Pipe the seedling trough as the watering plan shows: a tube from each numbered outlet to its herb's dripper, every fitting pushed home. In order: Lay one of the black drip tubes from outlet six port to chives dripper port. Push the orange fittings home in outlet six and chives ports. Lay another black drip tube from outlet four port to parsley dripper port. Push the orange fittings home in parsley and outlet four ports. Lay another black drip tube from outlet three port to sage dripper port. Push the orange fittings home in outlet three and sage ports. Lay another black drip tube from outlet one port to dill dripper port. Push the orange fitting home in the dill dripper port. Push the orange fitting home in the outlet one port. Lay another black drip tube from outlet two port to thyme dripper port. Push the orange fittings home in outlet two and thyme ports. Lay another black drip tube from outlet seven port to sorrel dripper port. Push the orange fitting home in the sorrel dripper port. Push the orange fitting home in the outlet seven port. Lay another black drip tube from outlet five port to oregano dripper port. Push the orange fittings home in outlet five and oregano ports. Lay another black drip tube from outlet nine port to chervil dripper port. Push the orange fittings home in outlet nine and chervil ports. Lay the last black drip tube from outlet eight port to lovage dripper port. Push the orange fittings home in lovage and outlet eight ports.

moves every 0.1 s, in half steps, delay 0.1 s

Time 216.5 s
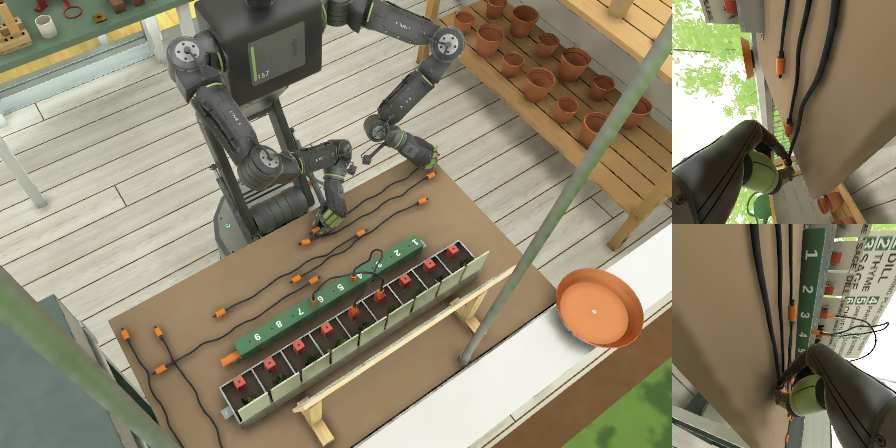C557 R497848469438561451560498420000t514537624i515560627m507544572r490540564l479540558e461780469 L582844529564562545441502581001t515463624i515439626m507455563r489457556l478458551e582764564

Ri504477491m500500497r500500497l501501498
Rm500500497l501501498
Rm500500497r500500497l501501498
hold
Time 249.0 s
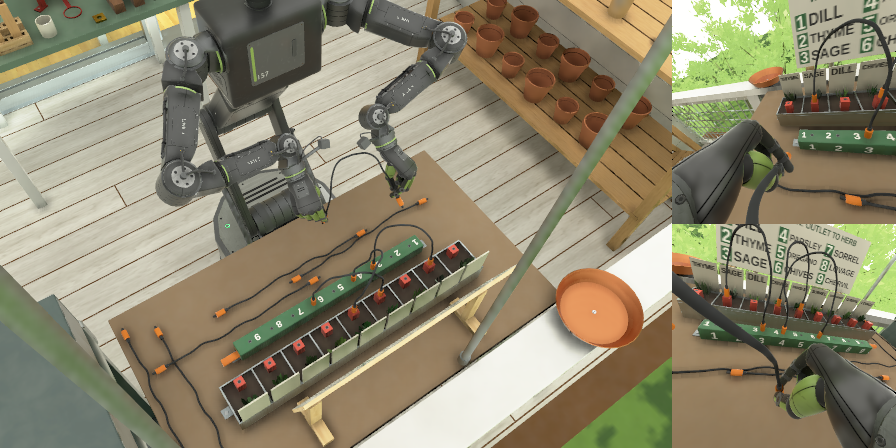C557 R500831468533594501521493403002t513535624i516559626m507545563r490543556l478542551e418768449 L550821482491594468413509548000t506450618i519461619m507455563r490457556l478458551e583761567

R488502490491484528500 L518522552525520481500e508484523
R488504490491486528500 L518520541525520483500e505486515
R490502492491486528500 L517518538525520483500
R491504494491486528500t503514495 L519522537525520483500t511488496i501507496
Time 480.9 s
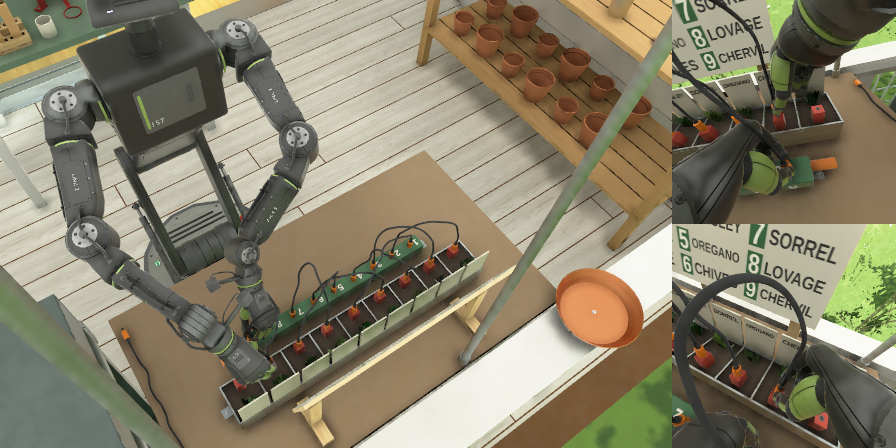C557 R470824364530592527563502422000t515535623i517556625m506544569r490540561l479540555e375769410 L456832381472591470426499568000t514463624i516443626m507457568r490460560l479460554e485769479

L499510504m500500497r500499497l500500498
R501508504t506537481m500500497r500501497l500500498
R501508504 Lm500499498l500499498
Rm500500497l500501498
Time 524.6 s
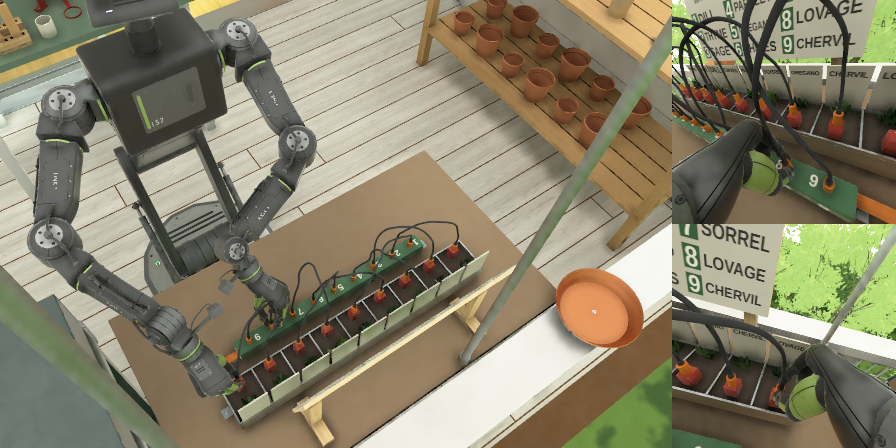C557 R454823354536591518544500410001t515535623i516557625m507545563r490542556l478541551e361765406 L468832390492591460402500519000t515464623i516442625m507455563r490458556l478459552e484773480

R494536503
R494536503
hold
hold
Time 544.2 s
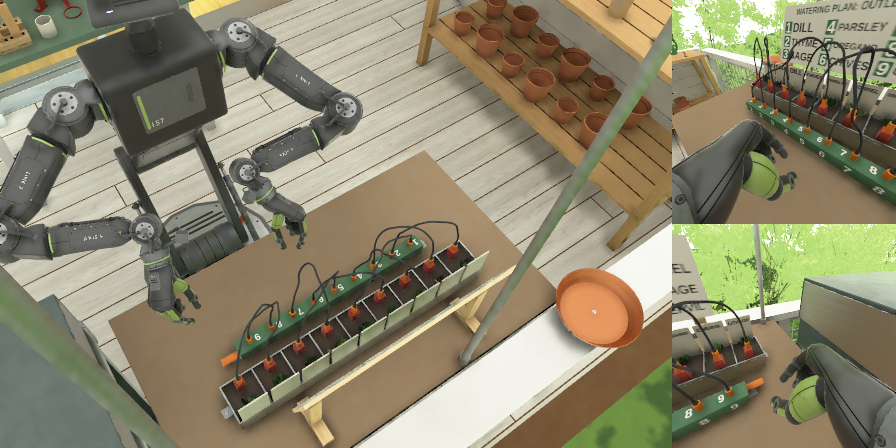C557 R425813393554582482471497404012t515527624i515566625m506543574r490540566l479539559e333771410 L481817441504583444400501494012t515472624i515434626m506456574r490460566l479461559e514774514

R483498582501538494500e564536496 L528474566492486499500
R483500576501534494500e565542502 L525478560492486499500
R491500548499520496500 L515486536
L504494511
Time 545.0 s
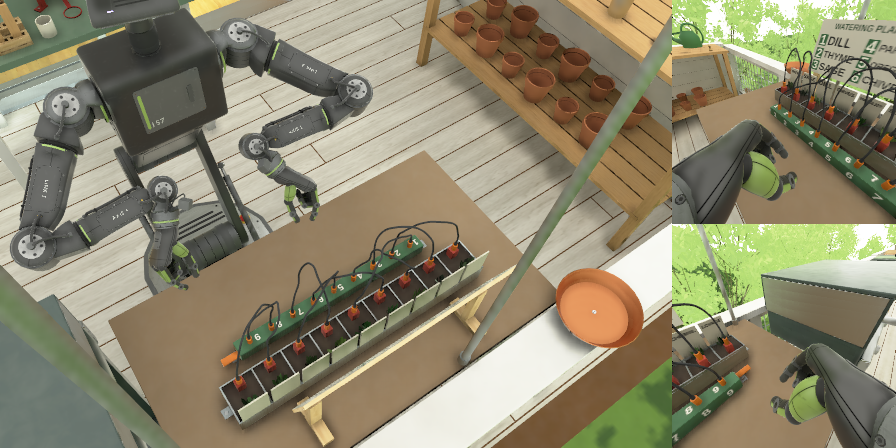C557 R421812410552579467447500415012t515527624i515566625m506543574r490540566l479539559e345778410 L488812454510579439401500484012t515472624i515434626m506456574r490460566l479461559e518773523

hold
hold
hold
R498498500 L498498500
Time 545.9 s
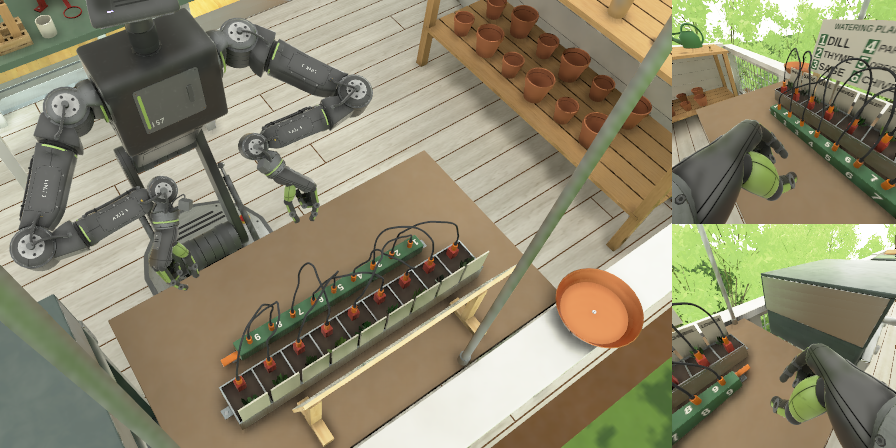C557 R421813410552579468447500415012t515527624i515566625m506543574r490540566l479539559e344778410 L488812454510579439401500484012t515472624i515434626m506456574r490460566l479461559e518773523

done
